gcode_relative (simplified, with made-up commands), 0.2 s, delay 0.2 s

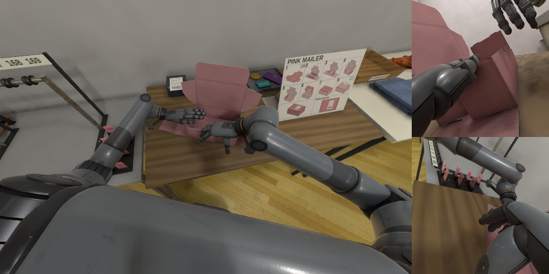R 383 31 885, -10 16 -98, 25 96 13, 96, tips 17 -12 122, 29 106 123, 6 107 125, -18 108 121. L 516 179 790, -3 -59 -81, -30 77 -56, 28, tips 57 -104 73, 33 -143 97, 6 -153 101, -22 -144 97. Base. Head 12 58. Camera 114 12 1371, 52 11 -85, 20 -98 0

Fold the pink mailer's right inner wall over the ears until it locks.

T1 G91 G1 X8.9 Y-43.2 Z5.9 A7.3 B-2.2 C0.2 S96.0
T2 G91 G1 X0.2 Y0.2 Z-0.3 A0.0 B0.0 C0.0 S28.5
T2 M100 (thumb) 1.3 0.1 0.2
